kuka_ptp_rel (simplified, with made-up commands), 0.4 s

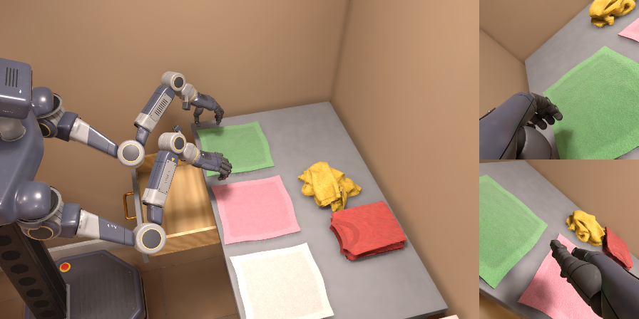R joints 7 67 -53 81 26 -95 48, 591 -13 922, 3 0 -100, 100 1 3, 0, tips 64 95 80, 23 80 105, 4 84 111, -13 79 106, -31 68 91. L joints -23 71 57 77 -38 -87 -37, 634 259 923, 0 0 -100, -100 1 0, 61, tips 15 -10 124, 21 -85 125, 4 -87 125, -12 -85 121, -28 -87 109. Torso joints 481. Base. Camera 418 -1110 2180, 17 66 -73, 97 -24 0

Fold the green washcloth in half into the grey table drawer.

R: PTP_REL {A1 -1.64, A2 1.70, A3 0.88, A4 -4.13, A5 0.97, A6 0.12, A7 -0.90}
L: PTP_REL {A1 -0.01, A2 -0.07, A3 0.03, A4 -0.10, A5 0.06, A6 0.14, A7 0.06}
L: GRIP(60.1)
L: SET_thumb({thumb_x -0.1, thumb_y 6.0, thumb_z 0.1})
L: SET_index({index_x 0.5, index_y -0.9, index_z 0.0})
L: SET_middle({middle_x -0.3, middle_y 2.4, middle_z 0.0})
